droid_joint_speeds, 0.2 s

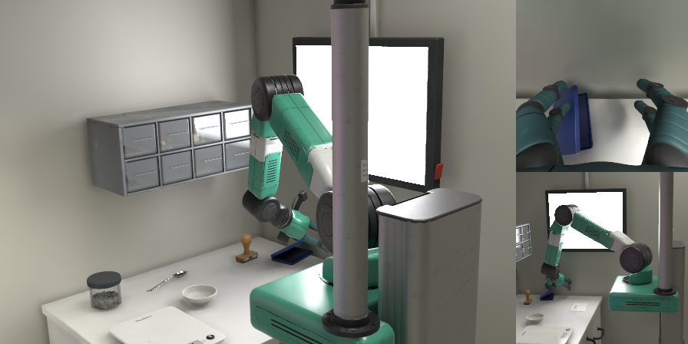R joints 19 57 106 -102 50 -106, 526 -357 930, 8 -82 -57, -100 -5 -7, 102, tips 18 -59 147, 18 59 147, -18 60 146, -18 -59 147. Torso joints 879. Camera -680 848 1530, 74 -62 -23, -65 -76 -4

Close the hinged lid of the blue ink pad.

[-0.05, 0.19, -0.22, 0.44, 0.11, -0.35, 0.19, 0.000, 0.000, 0.000, 0.000, 0.000, 0.000, 0.000, 0.000, 0.000, 0.000, 0.000, 0.000, 0.001]
